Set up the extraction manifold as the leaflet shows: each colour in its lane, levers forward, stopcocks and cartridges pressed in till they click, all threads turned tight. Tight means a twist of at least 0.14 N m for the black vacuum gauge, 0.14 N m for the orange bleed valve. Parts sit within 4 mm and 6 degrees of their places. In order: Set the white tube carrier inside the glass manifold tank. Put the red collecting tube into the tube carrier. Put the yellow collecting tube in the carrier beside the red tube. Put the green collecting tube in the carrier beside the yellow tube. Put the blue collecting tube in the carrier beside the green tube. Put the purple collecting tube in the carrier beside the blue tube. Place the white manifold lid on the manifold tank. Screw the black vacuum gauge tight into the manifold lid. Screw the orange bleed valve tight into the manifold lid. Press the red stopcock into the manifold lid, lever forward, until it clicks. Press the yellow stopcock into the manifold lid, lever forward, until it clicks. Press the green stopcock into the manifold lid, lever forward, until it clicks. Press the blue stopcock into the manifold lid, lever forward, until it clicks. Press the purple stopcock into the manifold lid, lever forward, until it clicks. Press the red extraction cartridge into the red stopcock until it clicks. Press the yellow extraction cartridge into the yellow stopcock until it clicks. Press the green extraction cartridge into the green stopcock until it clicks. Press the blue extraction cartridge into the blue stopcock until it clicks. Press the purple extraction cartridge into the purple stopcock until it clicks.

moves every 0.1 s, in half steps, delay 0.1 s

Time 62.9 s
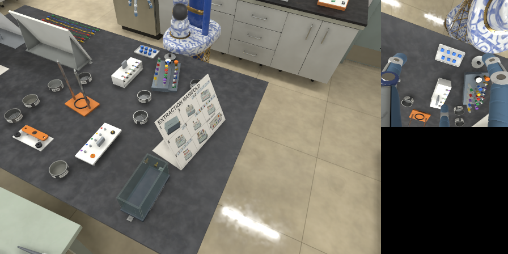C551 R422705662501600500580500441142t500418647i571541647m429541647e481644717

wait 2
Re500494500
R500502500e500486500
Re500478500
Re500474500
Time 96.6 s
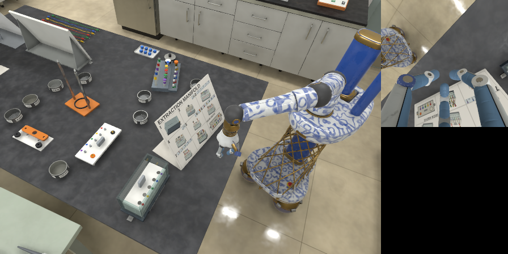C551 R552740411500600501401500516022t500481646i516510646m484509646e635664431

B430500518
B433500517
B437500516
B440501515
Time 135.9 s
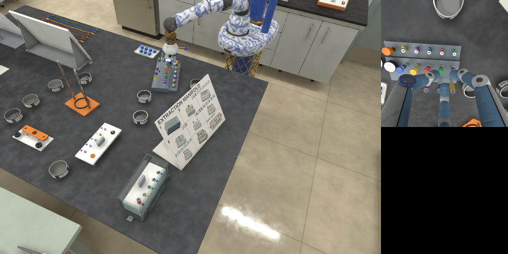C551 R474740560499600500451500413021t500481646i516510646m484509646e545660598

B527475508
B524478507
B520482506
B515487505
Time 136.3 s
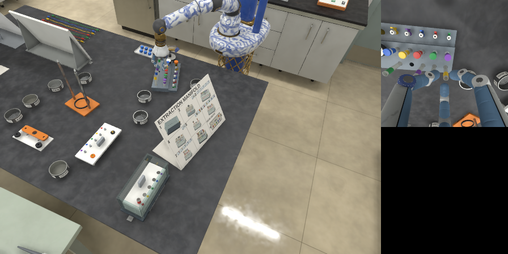C551 R462740555500600500453500412021t500481646i516510646m484509646e533660595

B510491503
B505495502
hold
hold
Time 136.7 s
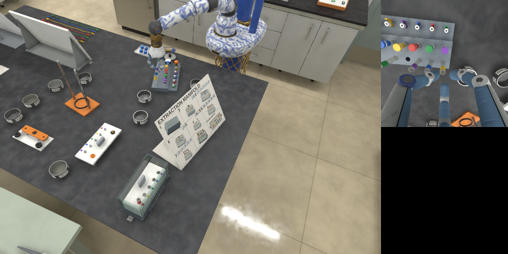C551 R460740554499600500453500412021t500481646i516510646m484509646e530660594

hold
hold
R488512502500506500500
R478524505500512500500
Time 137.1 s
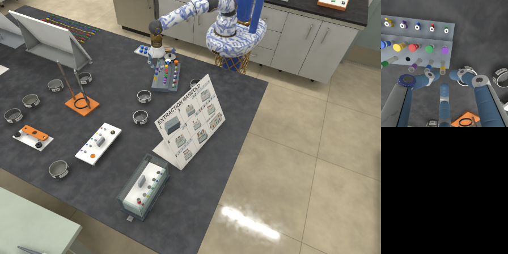C551 R459741554499600500452500412021t500481646i516510646m484509646e529661594

R473532506500512500500
R475528505500512500500
R484516503
R494504501
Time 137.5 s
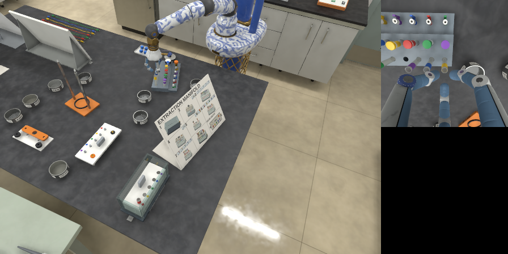C551 R454746555500600500445500416021t500481646i516510646m484509646e524666594

hold
hold
R500518500
R500534500
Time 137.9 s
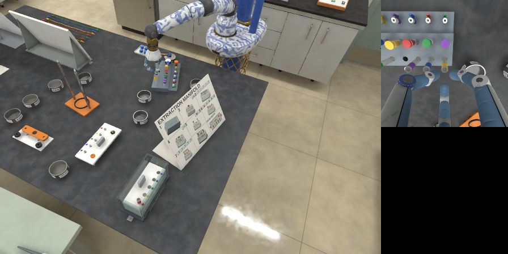C551 R454748555500600500445500416021t500481646i516510646m484509646e524667594

R500538500
R500534500
R500526500
R500518500
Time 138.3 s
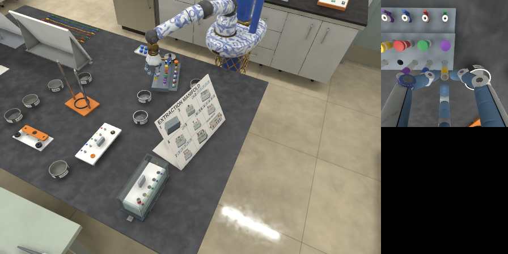C551 R454755555500600500445500416021t500481646i516510646m484509646e523670593

hold
hold
R500500500
Rt500504500i497497500m504498500
hold
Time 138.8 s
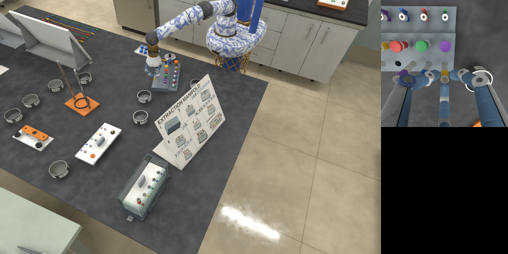C551 R454756555500600500445500416020t500482646i516509646m484509647e523670593

Rt500504500i496497500m504497500
Rt500504500i496498500m504497500
Rt500504500i496498500m504497500
Rt500504498i495497497m506497497
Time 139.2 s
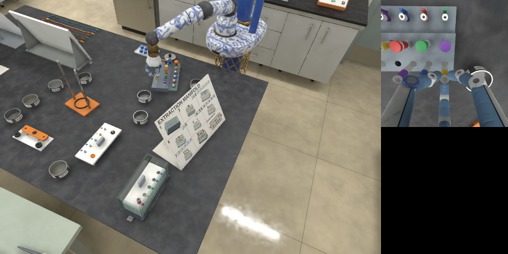C551 R454756555499600500445500416012t500486647i513507647m488507648e523670593

Rt500508495i489493492m512494492
Rt500512493i484491489m516491489
hold
Ri485492491m514492491
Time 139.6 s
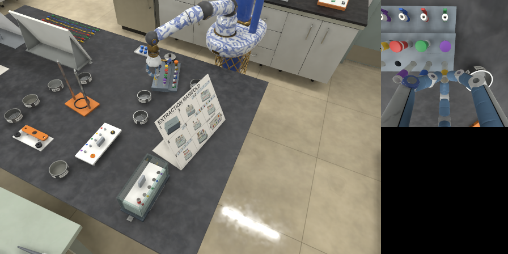C551 R454756555499600500445500416010t500487646i512506646m489506646e523670593

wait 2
R500486500
R500472502
R500454502
R502440502500502500500
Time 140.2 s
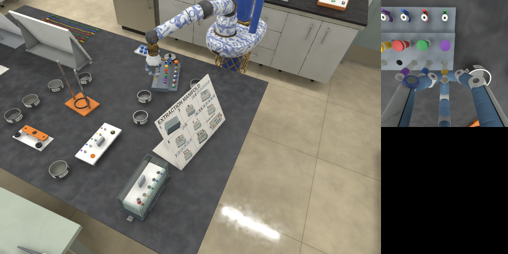C551 R454752555499600500445500416010t500487646i512506646m490506646e524668594

R500418500
R500402502e507470513
R503394504
R509398502
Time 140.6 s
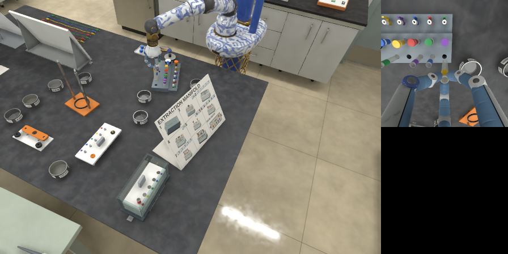C551 R454734555499600500444499417010t500487646i512506646m490506646e525660596

R511418504500502500500
R509442502500504500500
R506470501
R502490502
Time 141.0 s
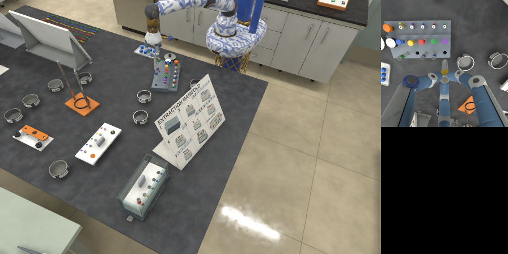C551 R456718556499600500443499418010t500487646i512506646m490506646e527655599

hold
hold
hold
B499501499
B496504498
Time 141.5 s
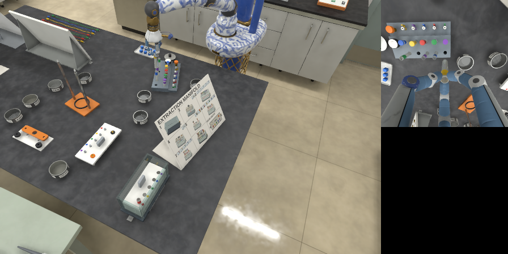C551 R456717556499600500443499418010t500487646i512506646m490506646e527655599

B492508496
R502498500 B489512494
B486515493
B483518491
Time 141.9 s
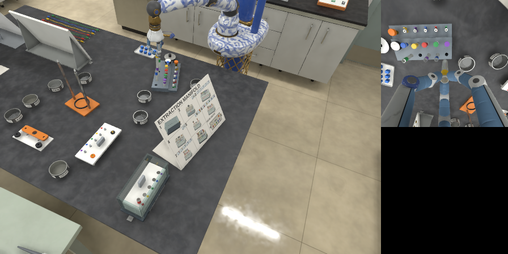C551 R460717558499600500442499419010t500487646i512506646m490506646e532656601

B480521489
B477523488
B475526487
B473529485
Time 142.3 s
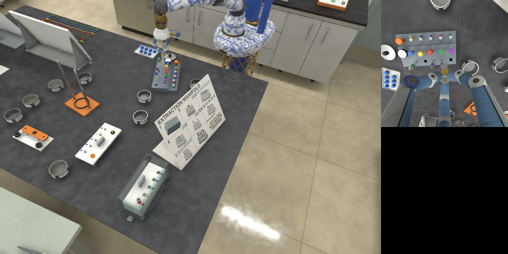C551 R469718564499600500439499421010t500487646i512506646m490506646e543656604

B470531484
B468533484
B467534483
B467536482
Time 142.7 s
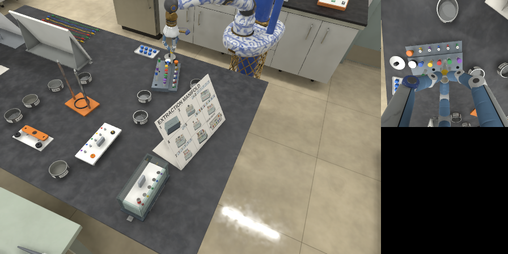C551 R483717571499600500436499424010t500487646i512506646m490506646e559656608

B466537481
B465538481
B464538481
B464538481
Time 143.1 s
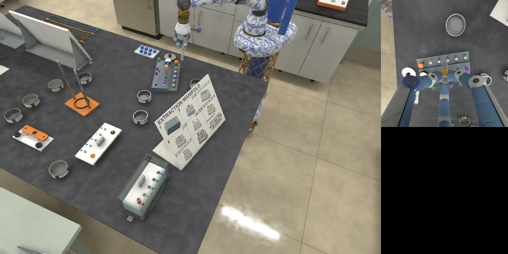C551 R499717579499600500431499427010t500487646i512506646m490506646e577656611

B464537481
B465537481
B466537481
B467535482
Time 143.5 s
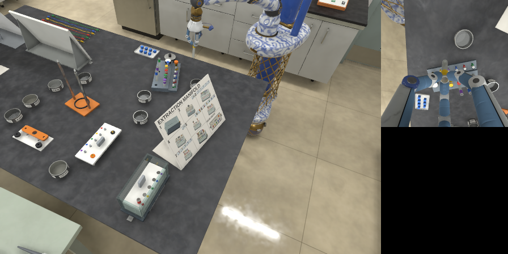C551 R516717586499600500427499431010t500487646i512506646m490506646e596656614

Ri486491491m514493492 B468533483
B469532484
B471530485
B474527486
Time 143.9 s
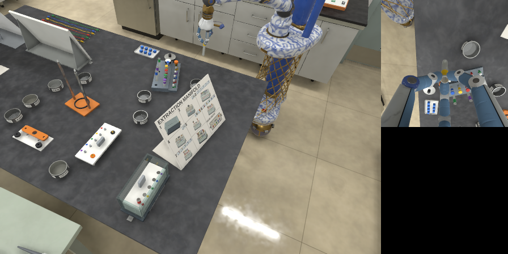C551 R531717591499600500424499435010t500487646i512506646m490506646e612656615

B477525488
B479522489
B481519490
B484516492
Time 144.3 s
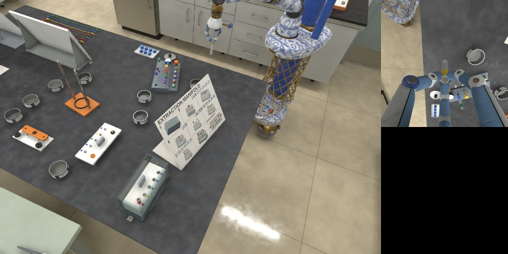C551 R543717595499600500422499438010t500487646i512506646m490506646e623656616

B488513493
B491510495
B494507497
hold
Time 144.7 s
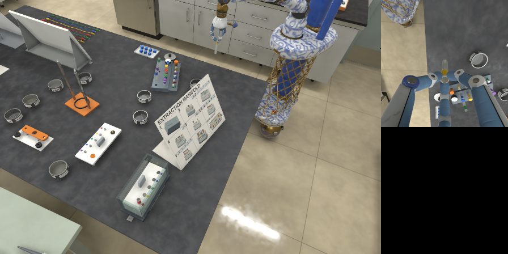C551 R548717596499600500421499439010t500487646i512506646m490506646e629656616

B500503500
B502508500
B505516500
B508524500
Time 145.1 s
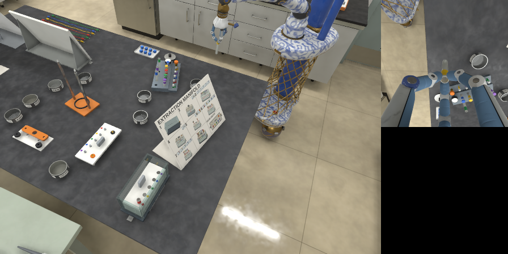C551 R550717594499600500420499439010t500487646i512506646m490506646e630656612

B510531499
B512538499
B514544500
Rt501512493i485492491m513492492 B516549500
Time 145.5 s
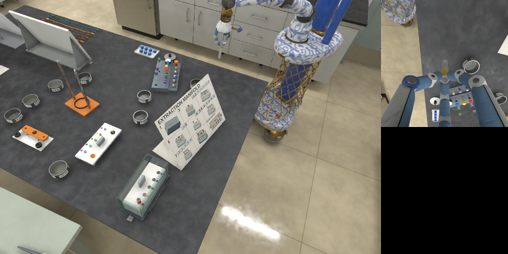C551 R554717580499600500420499440010t500487646i512506646m490506646e635656597

B517554499
B518559499
B519563499
B521566499
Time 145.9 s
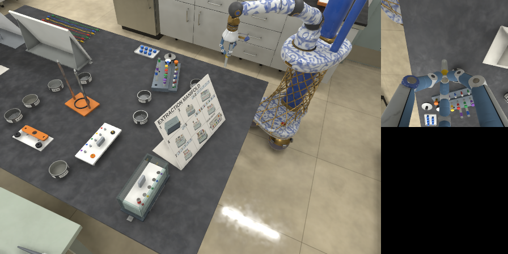C551 R562717556499600500420499440010t500487645i512506646m490506646e643656572

B522567500
B522568500
B521569499
B521569499
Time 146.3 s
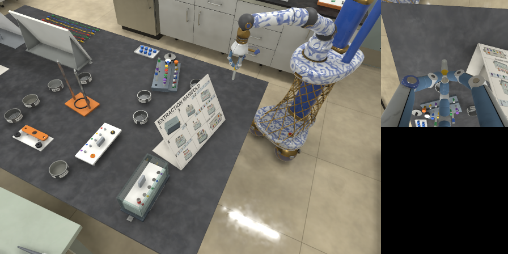C551 R571717527499600500420499440010t500487645i512506646m490506646e652656543

B521567499
B520564499
B519561499
B518557500
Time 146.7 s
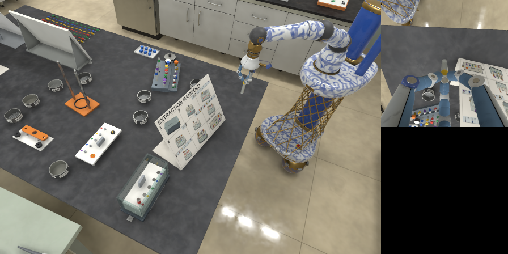C551 R580718500499600500420499440010t500487645i512506646m490506646e661656515

Rt501511494 B517553500
B515547499
B513541499
B511535500
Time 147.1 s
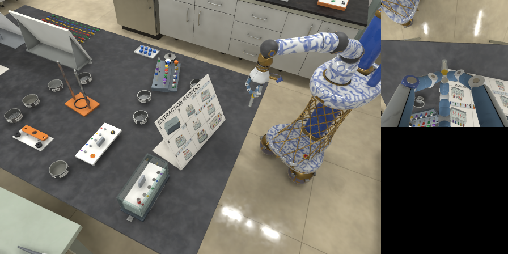C551 R587718478499600500420499440010t500487645i512506646m490506646e668656495

B509529500
B506521500
B504513500
hold
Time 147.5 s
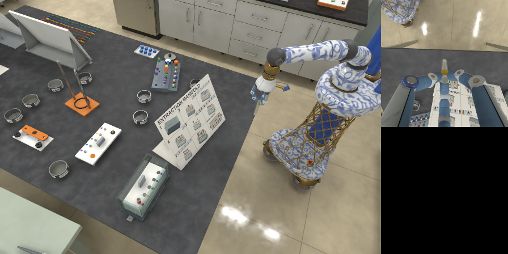C551 R591718467499600500420499440010t500487645i512506646m490506646e671656485

B502502500
B503500500
B506500500
B509500500
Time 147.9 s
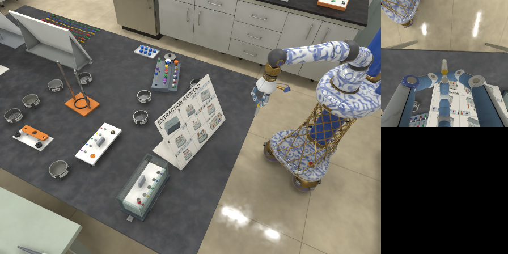C551 R590717465499600500420499440010t500487645i512506646m490506646e670656484

B512501500
B514501500
B517501500
B519501500
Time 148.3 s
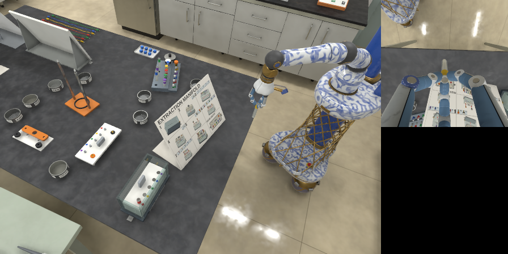C551 R586717462499600500420499440010t500487645i512506646m490506646e665656480

B522501500
B525501500
B527501500
B529502500
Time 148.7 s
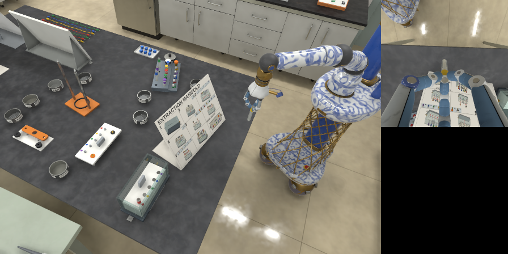C551 R578717456499600500420499440010t500487645i512506646m490506646e657656474

Rt501511494i484491490m513493492 B531502500
Rt501511494 B533502500
Rt501511494 B534502500
Rt501511494 B536502500
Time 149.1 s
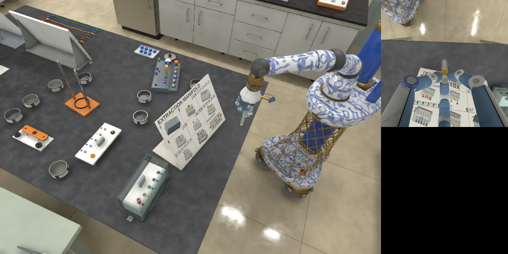C551 R567717448499600500420499440010t500487645i512506646m489506646e646656465

Rt501511494 B538502500
Rt501511494 B540502500
Rt501511494 B541503501
Rt501511494 B542503501
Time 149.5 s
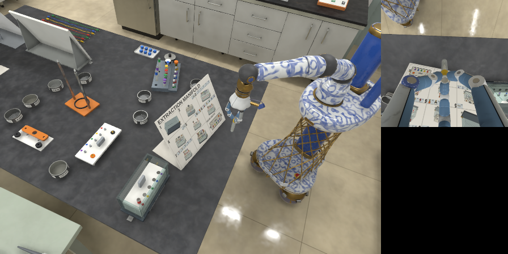C551 R554717437499600500420499440010t500487645i512506646m489506646e633656454

Rt501511494 B543503500
Rt501511494 B543502500
Rt501511494 B544502500
Rt501511494 B545503500
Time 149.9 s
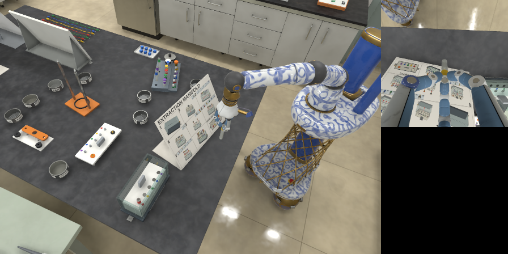C551 R540718425499600500420499440010t500487645i512506646m489506646e618656443

Rt501511494 B545503500
Rt501511494 B545503500
Rt501511494 B545502500
Rt501511494 B545502500
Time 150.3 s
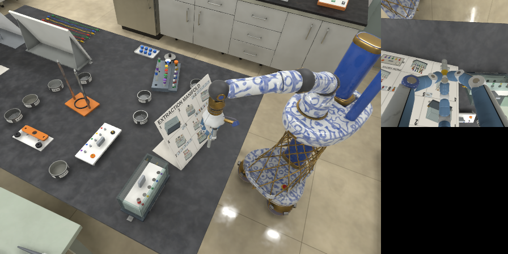C551 R525717413499600500420499440010t500487645i512506646m489506646e603656430

Rt501511494 B545503500
Rt501511494 B545503500
Rt501511494 B543503501
Rt501511494 B542503501
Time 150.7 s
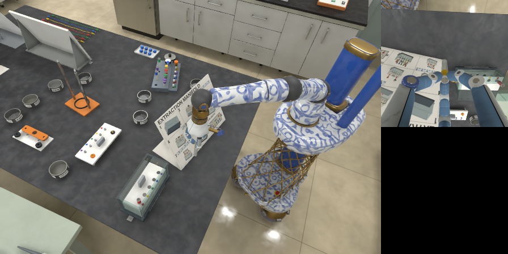C551 R509718401499600500420499440010t500487645i512506646m489506646e588656418

Rt501511494 B542502500
Rt501511494 B541502500
Rt501511494 B539502500
Rt501511494 B537502500
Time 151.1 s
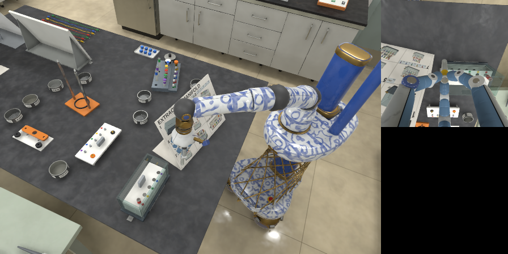C551 R495718390499600500420499440010t500487645i512506646m489506646e574656407

Rt501511494 B536502500
Rt501511494 B534502500
Rt501511494m513493493 B532502500
Rt501511494 B530502500
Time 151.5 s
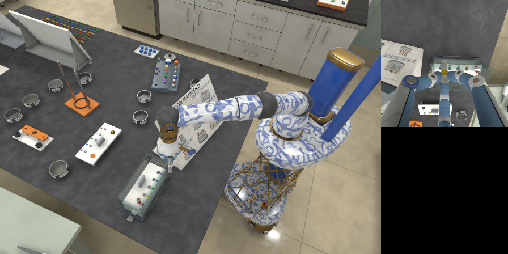C551 R484718380499600500420499440010t500487645i512506646m489506646e562656398

Rt501511494 B528502500
Rt501511494 B526502500
Rt501511494 B524501500
Rt501511494 B521501500
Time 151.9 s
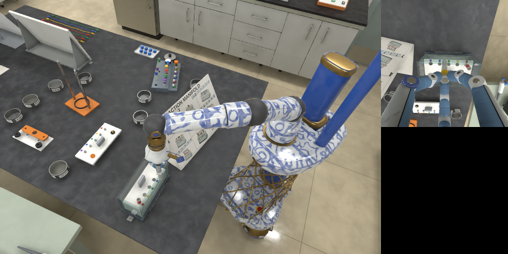C551 R474717373499600500420499440010t500487645i512507646m489506646e554656391

Rt501511494 B519501500
Rt501511494 B516501500
Rt501511494m513493492 B513501500
Rt501511494 B511501500
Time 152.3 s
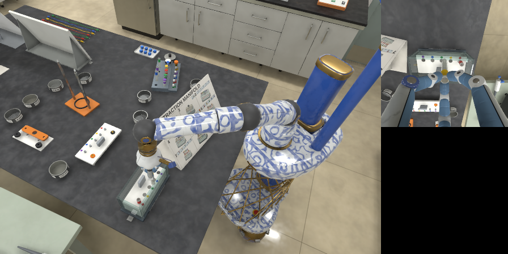C551 R468718368499600500420499440010t500487645i512507646m489506646e548656386

Rt501511494 B508501500
Rt501511494 B505500500
Rt501511494 B503500500
Rt501511494
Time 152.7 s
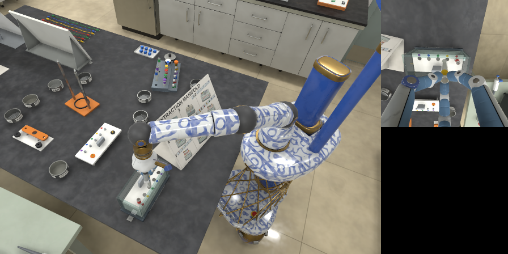C551 R466717366499600500420499440010t500487645i512507646m489506646e546656385

Rt501511494
Rt501511494
Rt501511494
Rt501511494
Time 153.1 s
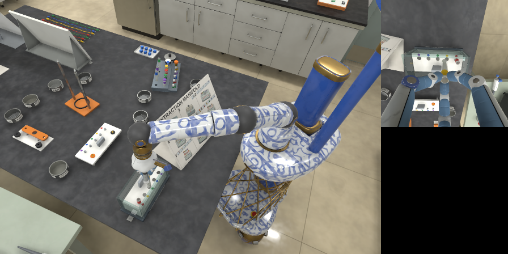C551 R466717366499600500420499440010t500487645i512507646m489506646e546656385

Rt501511494
Rt501511494
Rt501511494
Rt501511494
Rt501511494
R488504501500502500500t501511494
R469514500500506500500t501511494
R465542499500506500500t501511495
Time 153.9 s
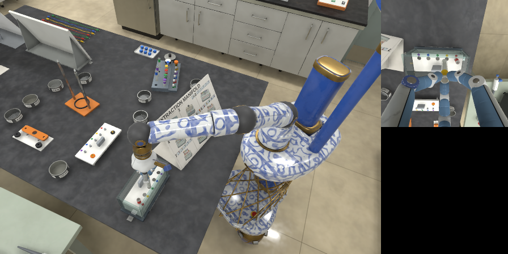C551 R464718366499600500419499441010t500487645i512507646m489506646e542659386

R473574499500504500500t501511495
R485576499t501511495i484490490
R494562501t502511495
R500536500t502511494
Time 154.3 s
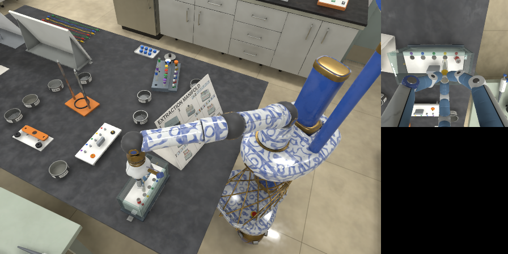C551 R459732366500600501418500443010t500487646i512506646m489506646e539667386

R502514500t502511494
Rt502511494
Rt502511494i484491490
Rt502511494i485492491m512494493
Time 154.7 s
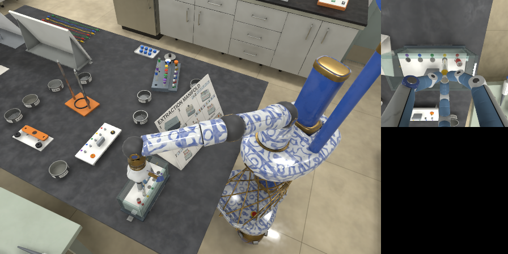C551 R459735366499600500418500443010t500487646i512506646m489506646e539667385

R500502500t502510495i486492492
R498508500t501510495m511494494
R498514500t501509495i487492492
R500516500t501509495
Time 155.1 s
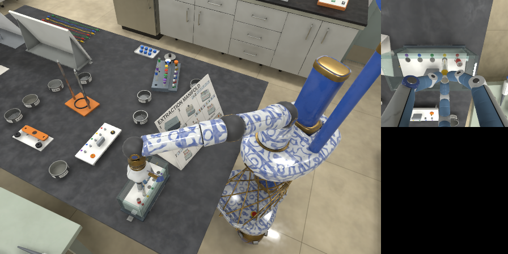C551 R459737366499600500418500443010t500487646i512507646m489506646e539668385

R502524500t501509495
R500532500t501509495
R498538500t501509495
R500540500500500498500t501509495m510495494
